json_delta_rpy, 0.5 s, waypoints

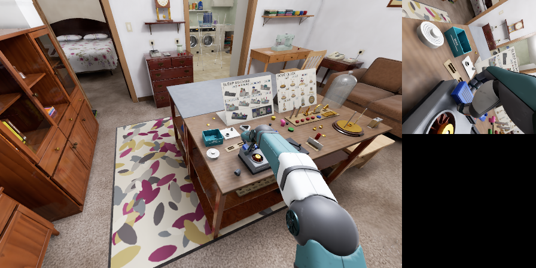R 474 650 91, 40 -2 -92, 8 100 1, 36, tips 15 21 124, 20 72 125, 5 72 125. Base. Head 63 40. Camera -21 249 667, 35 68 -64, 89 -45 0

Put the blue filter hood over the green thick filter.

{"arm": {"position": {"x": -0.1, "y": 0.0, "z": -13.8}, "grip": 0.22, "thumb": {"thumb_x": 1.2, "thumb_y": 25.5, "thumb_z": -7.1}, "index": {"index_x": -0.5, "index_y": -16.0, "index_z": -4.0}, "middle": {"middle_x": 0.2, "middle_y": -9.9, "middle_z": -3.0}}, "base": {"forward": -0.1, "left": 0.0, "turn_left": 0.0}, "head": {"pan": -0.1, "tilt": 0.0}}
